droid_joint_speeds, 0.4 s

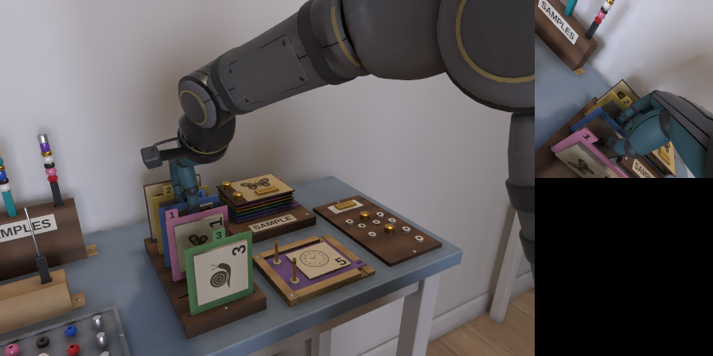R joints -15 15 -6 97 -15 31 26, 566 74 120, 3 0 -100, 100 -9 3, 20, tips 13 23 104, 18 56 106, 3 55 105. Torso joints 425. Base. Camera 48 268 399, 77 -50 -40, -55 -84 -2

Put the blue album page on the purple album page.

[0.00, 0.01, 0.00, 0.01, -0.01, -0.02, 0.01, 0.78, 0.000, 0.008, 0.000, 0.000, -0.007, -0.001, 0.000, -0.007, -0.001, 0.000, 0.000, 0.000, 0.000]
